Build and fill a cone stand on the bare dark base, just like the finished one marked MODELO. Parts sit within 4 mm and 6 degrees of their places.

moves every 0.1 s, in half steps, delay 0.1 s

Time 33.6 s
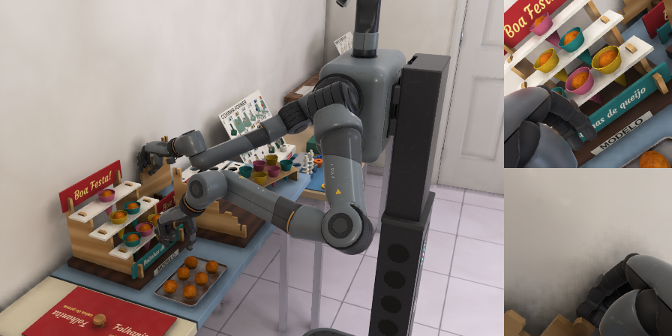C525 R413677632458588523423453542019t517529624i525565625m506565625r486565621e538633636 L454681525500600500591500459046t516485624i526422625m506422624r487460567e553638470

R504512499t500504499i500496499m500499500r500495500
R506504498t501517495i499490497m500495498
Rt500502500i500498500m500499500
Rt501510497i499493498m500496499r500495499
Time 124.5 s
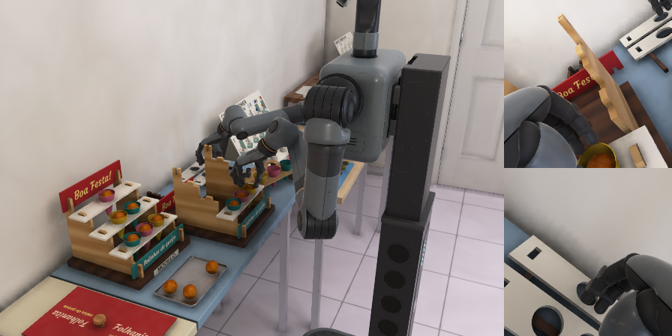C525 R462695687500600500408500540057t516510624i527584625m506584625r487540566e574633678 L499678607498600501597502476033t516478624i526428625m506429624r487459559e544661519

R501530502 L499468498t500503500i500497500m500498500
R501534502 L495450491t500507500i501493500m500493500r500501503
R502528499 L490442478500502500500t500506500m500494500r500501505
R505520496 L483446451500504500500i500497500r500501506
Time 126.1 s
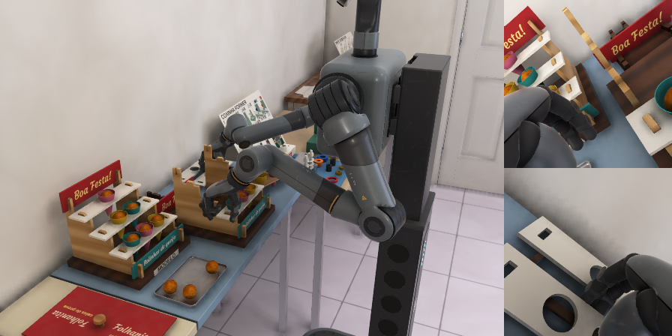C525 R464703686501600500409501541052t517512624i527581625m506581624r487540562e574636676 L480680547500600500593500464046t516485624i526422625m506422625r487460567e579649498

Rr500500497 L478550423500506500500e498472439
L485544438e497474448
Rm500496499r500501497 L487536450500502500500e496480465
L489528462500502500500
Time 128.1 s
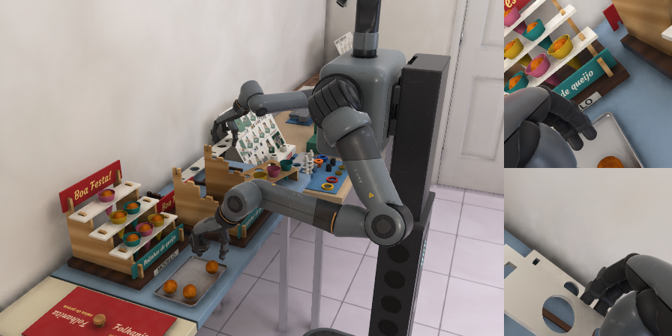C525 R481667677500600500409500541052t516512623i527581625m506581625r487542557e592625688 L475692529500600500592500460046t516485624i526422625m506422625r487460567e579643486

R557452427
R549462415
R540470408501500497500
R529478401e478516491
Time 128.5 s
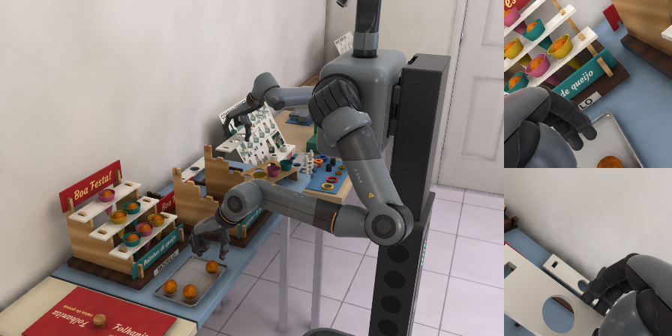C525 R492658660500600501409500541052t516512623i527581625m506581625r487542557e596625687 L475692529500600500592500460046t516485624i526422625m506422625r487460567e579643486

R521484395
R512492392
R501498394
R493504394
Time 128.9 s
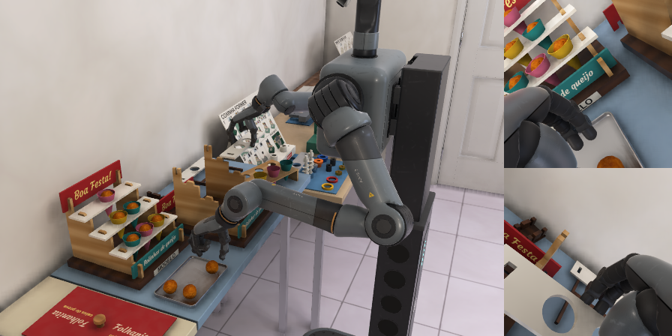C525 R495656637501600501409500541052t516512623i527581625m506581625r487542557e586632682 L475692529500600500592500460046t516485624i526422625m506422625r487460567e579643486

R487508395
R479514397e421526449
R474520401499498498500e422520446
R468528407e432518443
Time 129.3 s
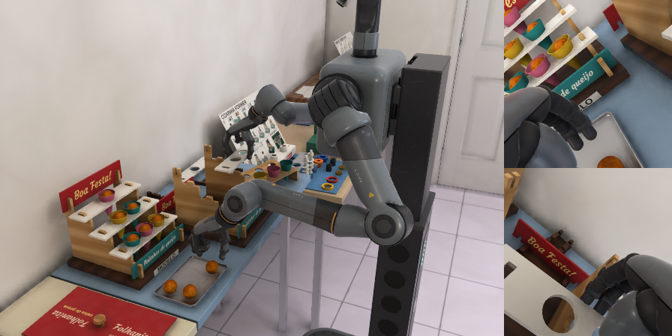C525 R490659615501600501409501541052t516512623i527581625m506581625r487542557e569638671 L475692529500600500592500460046t516485624i526422625m506422625r487460567e579643486

R464534419e444516443
R466538438498500501500e461510454
R469540460e474508469
R476534481e488504483
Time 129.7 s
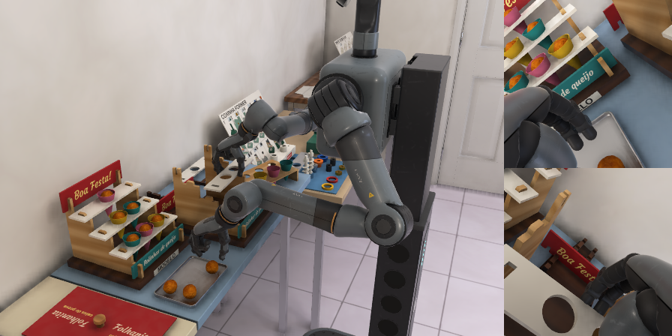C525 R483667601502600501409501540052t516512623i527581625m506581625r487542557e559641661 L475692529500600500592500460046t516485624i526422625m506422625r487460567e579643486

R486526496
R494514502
hold
hold
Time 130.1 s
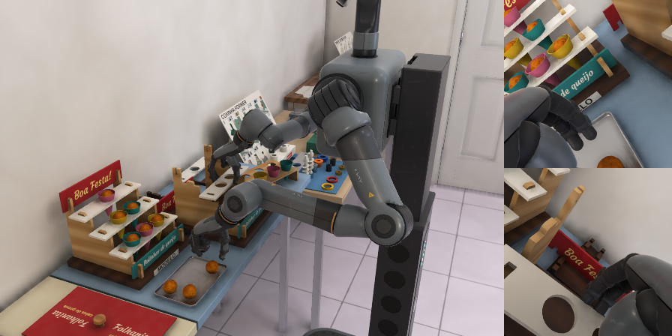C525 R481671601501600500408501540052t516512623i527581625m506581625r487542557e559641660 L475692529500600500592500460046t516485624i526422625m506422625r487460567e579643486

R494502502499500503500
R491506503499498504500
R492508503499498504500
R498506501
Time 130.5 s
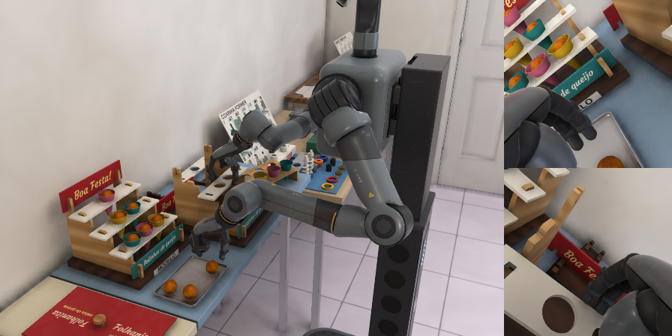C525 R480672601499600500408499539052t516512623i527581625m506581625r487542557e560641661 L475692529500600500592500460046t516485624i526422625m506422625r487460567e579643486

R500508500
R500510500
R500510500
R500508500
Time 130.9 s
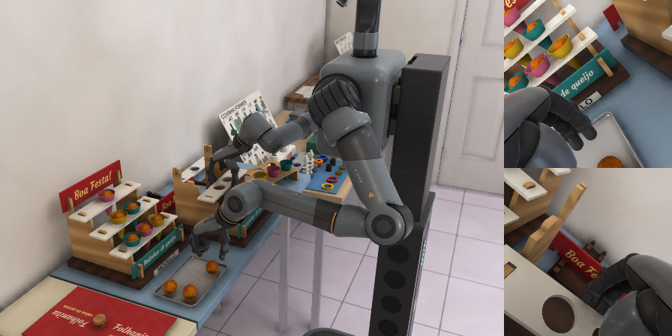C525 R480674601499600500408499539052t516512623i527581625m506581625r487542557e560641661 L475692529500600500592500460046t516485624i526422625m506422625r487460567e579643486

R500506500
R502504499
hold
R500500500
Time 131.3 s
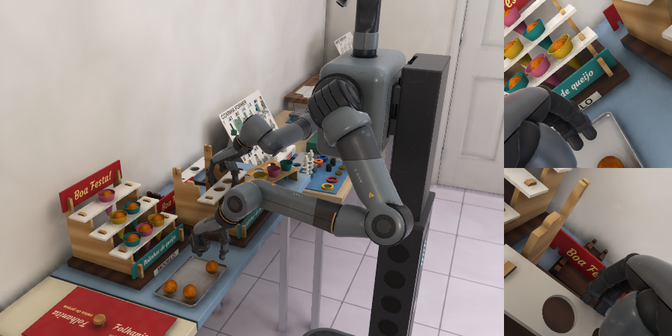C525 R480675601499600500408499539052t516512623i527581625m506580625r487542557e561642661 L475692529500600500592500460046t516485624i526422625m506422625r487460567e579643486

hold
R500500500
Rt501506500i500497500m500497500
Rt500502500i500499500m500499500
Rt500499500i500501500m500501500
Rt500499500i500501500m500501500
Rt500498500i500502500m500502500
Rt500498500i500503500m500503500
Rt500496500i500504500m500504500
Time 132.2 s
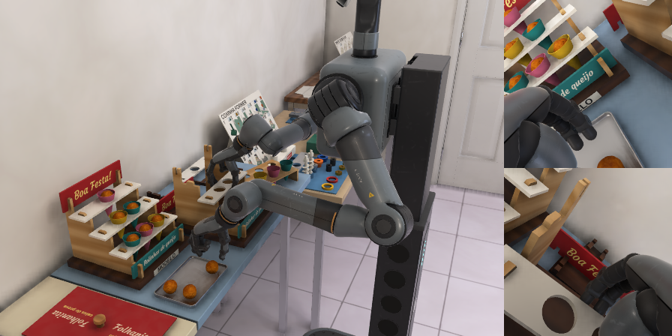C525 R480675601499600500408499539056t516510624i527583625m506583625r487542557e561642661 L475692529500600500592500460046t516485624i526422625m506422625r487460567e579643486

Rt500498500r500499503
Rr500499505
Rr500499505
Rr500499506
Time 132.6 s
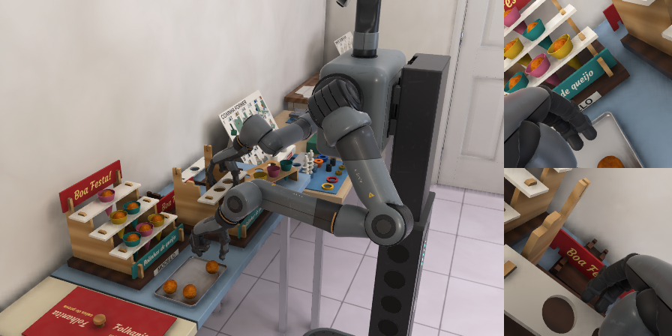C525 R480675601499600500408499539062t516507624i527586625m506586625r487541561e561642661 L475692529500600500592500460046t516485624i526422625m506422625r487460567e579643486

Rr500499505
hold
hold
R500486500
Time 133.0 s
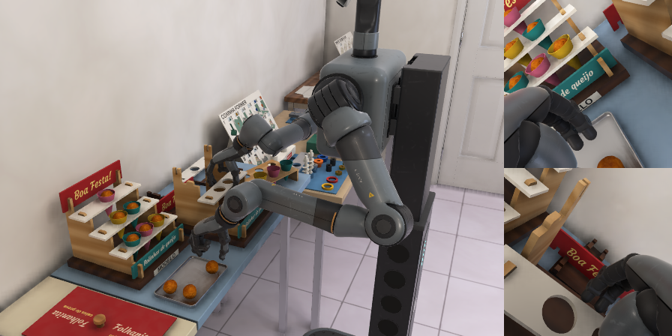C525 R480675601499600500408499539062t516507624i527586625m506586625r487540566e561642661 L475692529500600500592500460046t516485624i526422625m506422625r487460567e579643486

R500470500t501503500i500498500m500497500
R504458505i500499500m500498500
R513450514500502500500t501507500i500497500m500497499r500500498
R529450534500508500500t500501500i500501500m500499500r500500501e512492523
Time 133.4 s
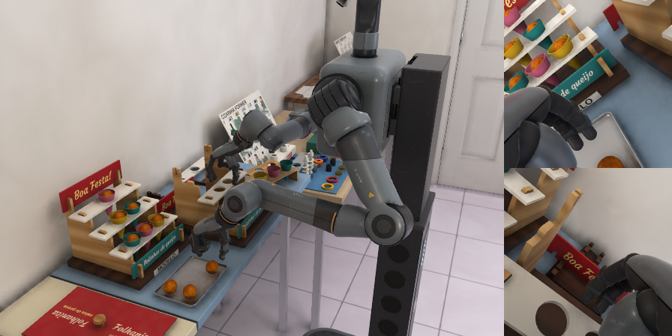C525 R480668602499600500408499540058t517510624i527585625m506584625r487540566e560641662 L475692529500600500592500460046t516485624i526422625m506422625r487460567e579643486

R544456555500516500500t500504500i500498500m500497500r500501500e528494533
R556472570501522497500t500498500i500499500m500500501r500500501e546500535
R560490577501526497500m500501500e560502534
R557506580502528499500m500501500
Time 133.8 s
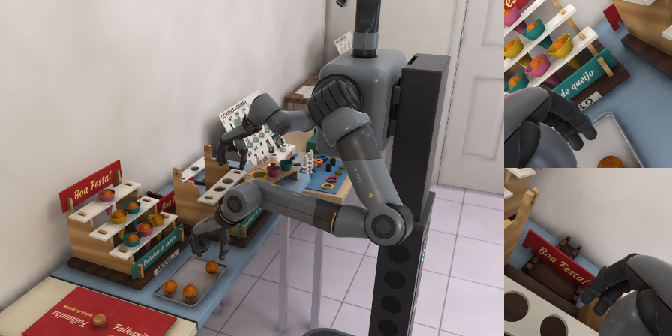C525 R490660614499600500414499551054t517512624i527583625m506582625r487540566e569640669 L475692529500600500592500460046t516485624i526422625m506422625r487460567e579643486

R553520581502526499500
R551534580499526498500
R548544577499526498500e579492526
R539550571501526497500e569490521
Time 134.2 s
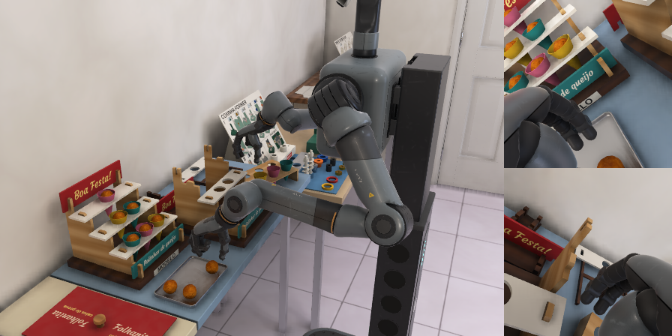C525 R502666631499600499426500567056t517511624i527583625m506583625r487540567e587640675 L475692529500600500592500460046t516485624i526422625m506422625r487460567e579643486

R533552565501524497500e560492513
R525548553502520499500e547494507
R517542538502516499500e533496503
R511532526500512500500
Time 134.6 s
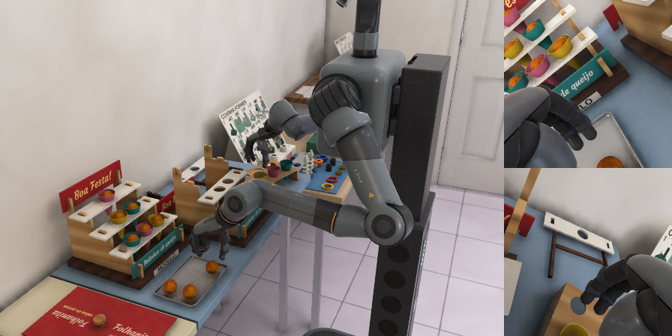C525 R508676644500600500438500578056t517511624i527583625m506583625r487540567e598638677 L475692529500600500592500460046t516485624i526422625m506422625r487460567e579643486

R506522517500506500500
R503512509
hold
hold
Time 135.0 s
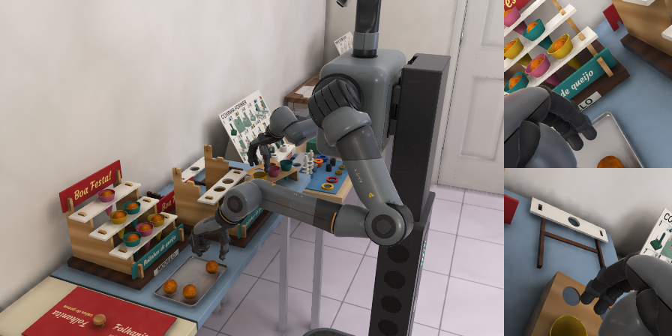C525 R509680647500600500441500581056t517511624i527583625m506583625r487540567e600638677 L475692529500600500592500460046t516485624i526422625m506422625r487460567e579643486

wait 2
R500510500500502500500
R499520498
R499528498
R500530500t500502500i500498500m500498500
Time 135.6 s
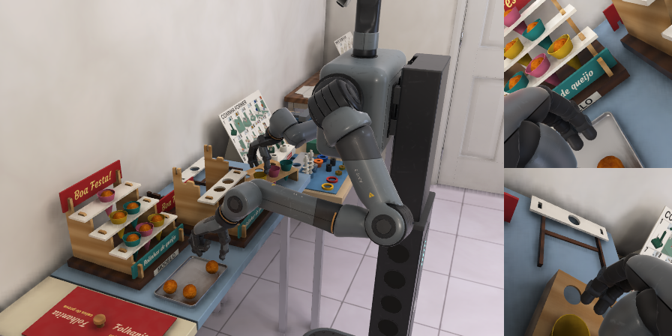C525 R509683647500600500441500581056t517511624i527583625m506583625r487540567e600639677 L475692529500600500592500460046t516485624i526422625m506422625r487460567e579643486

R500526500t500504500i500499500
R500518500t500505500i500499500r500500498
R500508500t500501500i500499500r500501500
Ri500498500r500500501
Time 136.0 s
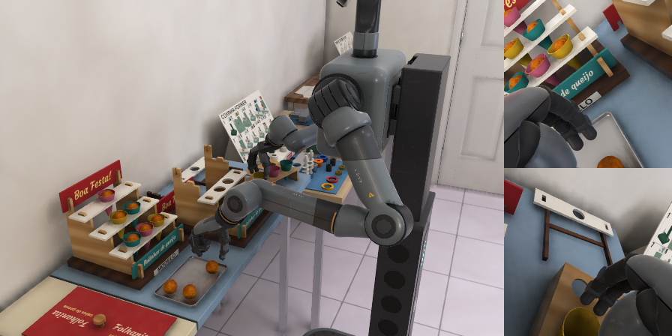C525 R509688647500600500441500581051t517514624i527582625m506581625r487540566e600640676 L475692529500600500592500460046t516485624i526422625m506422625r487460567e579643486

Rr500500501
Rt500504500i500495500m500495500
Ri500495500
Rt500504500i500495500m500495500
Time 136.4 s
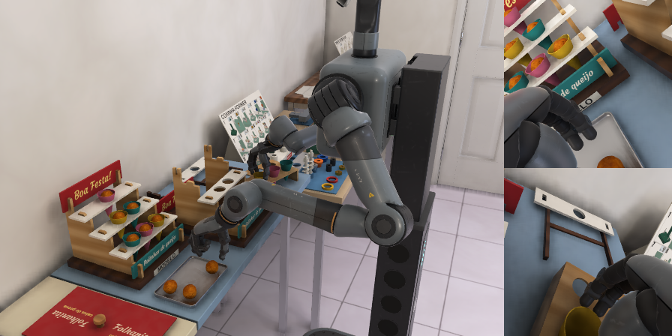C525 R509688647500600500441500581045t517516624i526577625m506578625r487540567e600640676 L475692529500600500592500460046t516485624i526422625m506422625r487460567e579643486

Rt500501500i500499500m500499500
Rt500504499i500499499m500499499r500500498
Rr500500497
Ri500498500m500497500r500500497
Ri500497500m500497500r500500497
Rr500501498
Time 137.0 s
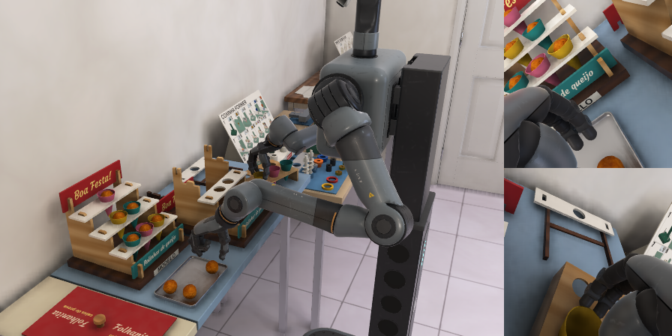C525 R509688647500600500441500581044t517517623i526577625m506577625r487540564e600640676 L475692529500600500592500460046t516485624i526422625m506422625r487460567e579643486

Rt500504500
hold
R500492500
R500478500
R500466500
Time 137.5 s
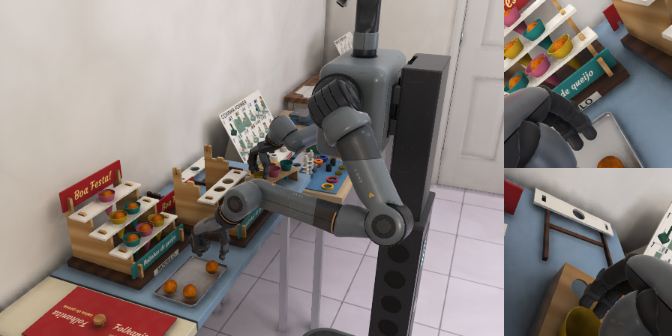C525 R509686647500600500441500581044t517516623i526576625m506577625r487541562e600639676 L475692529500600500592500460046t516485624i526422625m506422625r487460567e579643486

R502460499e495490510
R500456500e491490511
R498452501
R492442494500494500500
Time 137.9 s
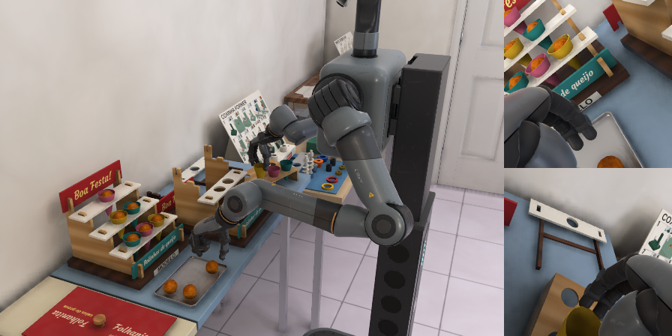C525 R509676647500600500442500581044t517516623i526576625m506577625r487541562e599638678 L475692529500600500592500460046t516485624i526422625m506422625r487460567e579643486

R482430485500482500500
R469422472500474500500
R456424458500470500500e435488508
R445432445500466500500
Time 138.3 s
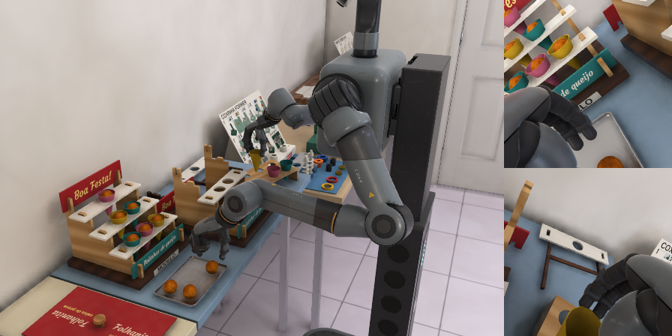C525 R503661641500600500429500570044t517516623i526576625m506577625r487541562e589636679 L475692529500600500592500460046t516485624i526422625m506422625r487460567e579643486

R440444436500466500500
R439458428500466500500
R441468421500466500500
R443478416500466500500e419490473
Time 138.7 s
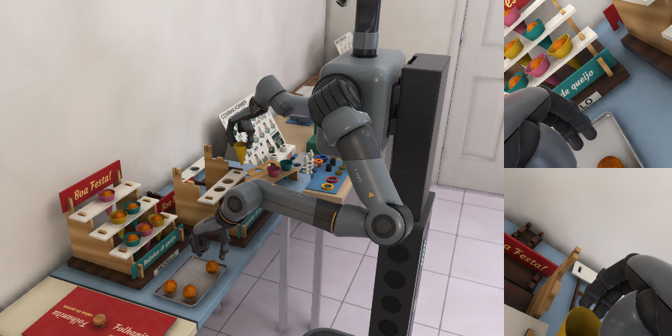C525 R490651626501600501413500550044t517516623i526576625m506577625r487541562e570635675 L475692529500600500592500460046t516485624i526422625m506422625r487460567e579643486

R448488410499468503500e426490470
R454498408499468503500e438492466
R461508410498468501500e447494463
R471514417498476501500e456498464
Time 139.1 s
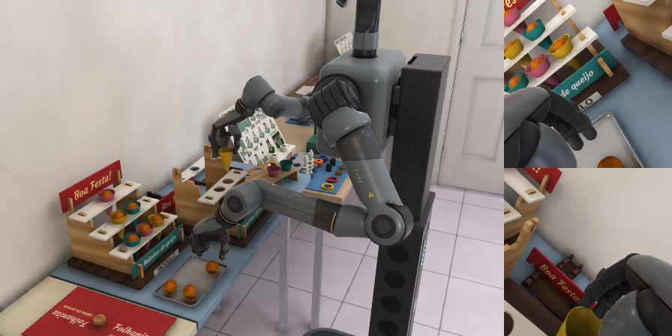C525 R480650607500600501404500527044t517516623i526576625m506577625r487541562e556633668 L475692529500600500592500460046t516485624i526422625m506422625r487460567e579643486

R482518430498486501500
R489518449
R495518466
R498512482
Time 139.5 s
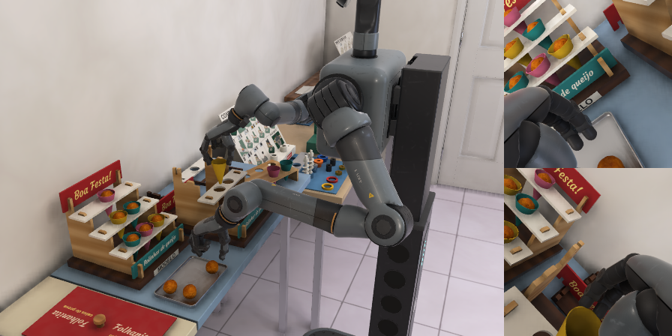C525 R477654595500600501402500521044t517516623i526576625m506577625r487541562e550633661 L475692529500600500592500460046t516485624i526422625m506422625r487460567e579643486

R500506494
hold
hold
hold
R500512500503500501500
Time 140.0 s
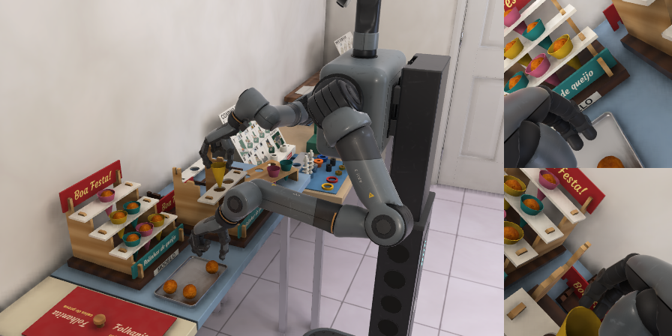C525 R477655594500600500402500521044t517516623i526576625m506577625r487541562e550634661 L475692529500600500592500460046t516485624i526422625m506422625r487460567e579643486

R500526500503500503500
R502540499504500505500
R501550497503498503500
R500550500
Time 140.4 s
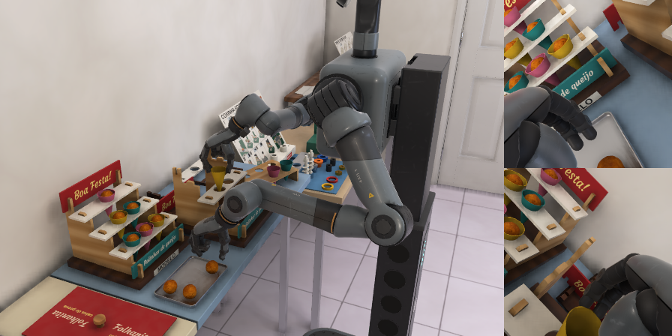C525 R477661594498600503402497521044t517516623i526576625m506577625r487541562e552636661 L475692529500600500592500460046t516485624i526422625m506422625r487460567e579643486

R500542500
R500532500
R500520500t501503500i500499500
Rt500501500m500499500
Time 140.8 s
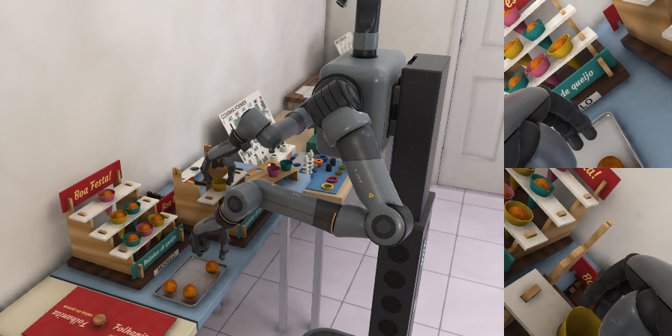C525 R477669594498600503402497520044t517516623i526576625m506577625r487541562e554638661 L475692529500600500592500460046t516485624i526422625m506422625r487460567e579643486

Rt500499500i500501500m500501500
R500500500t500499500m500502500
Rt500498500i500502500m500502500
Rt500498500i500503500m500503500
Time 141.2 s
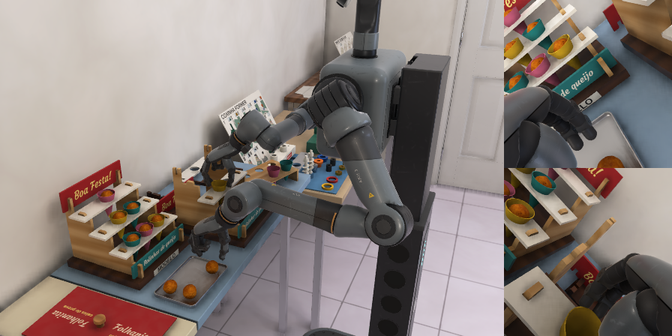C525 R477670594497600503402497520047t517515623i526577625m506578625r487541562e554638661 L475692529500600500592500460046t516485624i526422625m506422625r487460567e579643486

Rt500496500i500504500m500504500
Rt500497500i500504500r500499502
Rr500499503
Rr500499504
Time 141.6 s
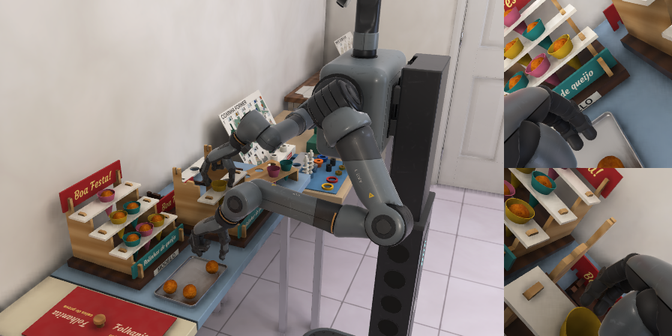C525 R477670594497600503402497520054t517511624i527582625m506582625r487541563e554638661 L475692529500600500592500460046t516485624i526422625m506422625r487460567e579643486

hold
hold
R500484500e492490503
R501466504m500501500
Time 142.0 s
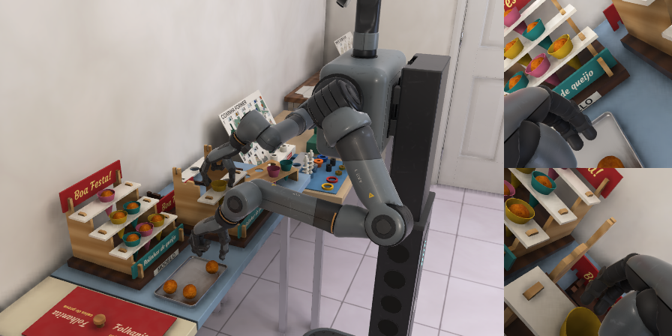C525 R477670594498600503402497520055t517511623i527582625m506582625r487540566e554637661 L475692529500600500592500460046t516485624i526422625m506422625r487460567e579643486

R503450514498500494500
R507442532496498489500
R516448560493496486500
R526460586491496486500
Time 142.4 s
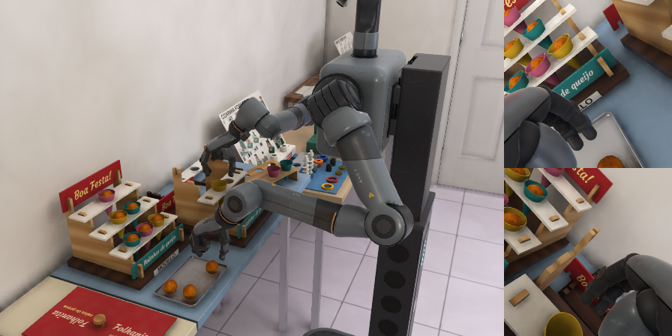C525 R478659598503600501402502519055t517511623i527582625m506583625r487540566e555634665 L475692529500600500592500460046t516485624i526422625m506422625r487460567e579643486

R533476601491494486500e561482566
R536490604493494486500
R540502603494496487500
R541510600494496489500
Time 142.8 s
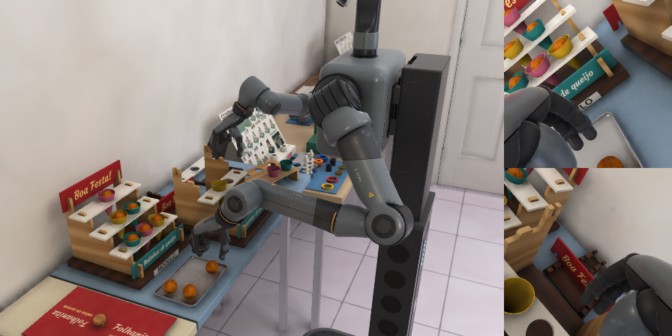C525 R485655620513599495402514515055t517511623i527582625m506583625r487540566e570631679 L475692529500600500592500460046t516485624i526422625m506422625r487460567e579643486

R545516599496494493500
R550520597496496495500
R555524593497496497500
R557528591500496500500
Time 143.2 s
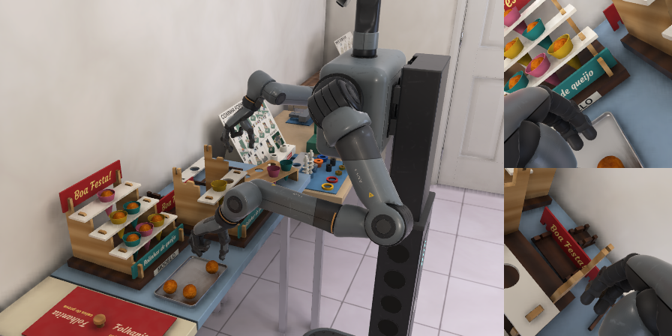C525 R496658641518598492402519511055t517511623i527582625m506583625r487540566e591626687 L475692529500600500592500460046t516485624i526422625m506422625r487460567e579643486

R560532587501496504500
R564536582503494508500e611448510
R570540575503494509500
R575542569504496511500
